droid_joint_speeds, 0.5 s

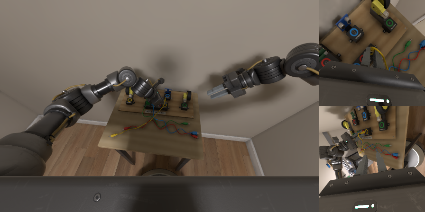R joints 75 63 -68 114 -62 21 -26, 482 -245 1018, 8 70 -71, -9 -70 -71, 25. L joints 62 16 -68 92 -65 -25 79, 555 -27 872, 23 -53 -82, -92 -39 -1, 11. Torso joints 737. Base. Head 0 54. Camera 123 0 1423, 59 0 -81, 0 -100 0

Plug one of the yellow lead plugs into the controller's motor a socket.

[0.00, 0.00, 0.00, -0.01, 0.00, 0.00, -0.01, 0.77, -0.04, 0.00, -0.01, -0.05, 0.05, -0.01, -0.07, 1.00, 0.000, 0.000, 0.000, 0.000, 0.00, 0.00]
